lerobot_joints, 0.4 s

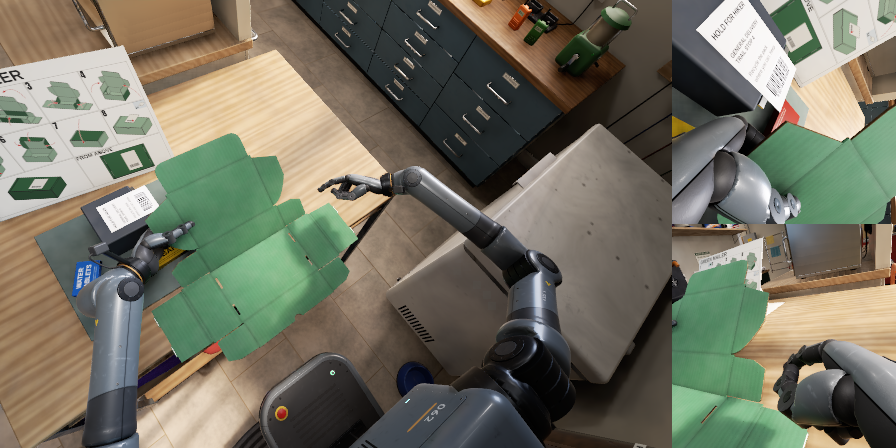R joints 11 65 -17 94 116 -46 -1, 563 -288 858, -11 76 -64, 99 16 2, 0, tips 35 78 94, 29 110 121, 6 40 65, -13 37 59. L joints 33 38 -29 82 93 -43 76, 687 82 901, 4 -100 0, -73 -3 68, 4, tips 16 -36 123, 24 -56 124, 6 -55 125, -13 -55 121. Torso joints 627. Base. Camera 310 90 1645, 23 -38 -89, -57 -80 20
{"right_j1.pos": 11.0, "right_j2.pos": 65.0, "right_j3.pos": -17.2, "right_j4.pos": 93.9, "right_j5.pos": 116.1, "right_j6.pos": -46.3, "right_j7.pos": -1.0, "right_grip.pos": 0, "right_thumb_x.pos": 35.0, "right_thumb_y.pos": 77.7, "right_thumb_z.pos": 94.0, "right_index_x.pos": 29.5, "right_index_y.pos": 109.6, "right_index_z.pos": 120.6, "right_middle_x.pos": 5.6, "right_middle_y.pos": 40.1, "right_middle_z.pos": 64.6, "right_ring_x.pos": -13.0, "right_ring_y.pos": 37.5, "right_ring_z.pos": 59.1, "left_j1.pos": 33.0, "left_j2.pos": 37.8, "left_j3.pos": -29.1, "left_j4.pos": 82.4, "left_j5.pos": 93.1, "left_j6.pos": -42.7, "left_j7.pos": 76.5, "left_grip.pos": 4, "left_thumb_x.pos": 16.3, "left_thumb_y.pos": -35.6, "left_thumb_z.pos": 123.2, "left_index_x.pos": 24.3, "left_index_y.pos": -56.3, "left_index_z.pos": 124.0, "left_middle_x.pos": 5.6, "left_middle_y.pos": -55.3, "left_middle_z.pos": 124.6, "left_ring_x.pos": -13.3, "left_ring_y.pos": -54.7, "left_ring_z.pos": 120.9, "t1.pos": 626.9, "forward.pos": 0.0, "left.pos": 0.0, "turn_left.pos": 0.0}

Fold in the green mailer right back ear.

{"right_j1.pos": 22.9, "right_j2.pos": 54.8, "right_j3.pos": -21.4, "right_j4.pos": 78.9, "right_j5.pos": 114.8, "right_j6.pos": -53.2, "right_j7.pos": -4.4, "right_grip.pos": 0, "right_thumb_x.pos": 34.9, "right_thumb_y.pos": 77.7, "right_thumb_z.pos": 94.0, "right_index_x.pos": 29.5, "right_index_y.pos": 109.3, "right_index_z.pos": 120.6, "right_middle_x.pos": 5.6, "right_middle_y.pos": 40.0, "right_middle_z.pos": 65.3, "right_ring_x.pos": -12.7, "right_ring_y.pos": 37.3, "right_ring_z.pos": 59.6, "left_j1.pos": 30.7, "left_j2.pos": 40.6, "left_j3.pos": -24.9, "left_j4.pos": 81.7, "left_j5.pos": 97.7, "left_j6.pos": -46.7, "left_j7.pos": 71.6, "left_grip.pos": 41, "left_thumb_x.pos": 16.3, "left_thumb_y.pos": -18.7, "left_thumb_z.pos": 123.2, "left_index_x.pos": 26.4, "left_index_y.pos": -74.1, "left_index_z.pos": 124.9, "left_middle_x.pos": 5.6, "left_middle_y.pos": -74.3, "left_middle_z.pos": 124.5, "left_ring_x.pos": -14.7, "left_ring_y.pos": -72.2, "left_ring_z.pos": 120.8, "t1.pos": 626.9, "forward.pos": 0.0, "left.pos": 0.0, "turn_left.pos": 0.0}
